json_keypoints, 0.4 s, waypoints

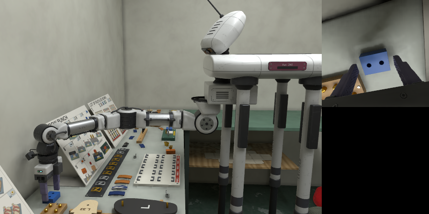R 831 322 31, 0 0 -100, -5 -100 0, 70. Base. Camera 365 1186 516, 7 -98 -18, -100 -7 -1
{"arm": {"points": [830.6, 321.7, 151.3, 833.1, 367.3, 31.6, 828.4, 277.3, 31.1]}, "base": [0.0, 0.0, 0.000]}

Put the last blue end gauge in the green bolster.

{"arm": {"points": [830.9, 321.8, 143.0, 833.7, 367.0, 23.1, 828.5, 277.0, 23.0]}, "base": [0.1, -0.1, 0.000]}
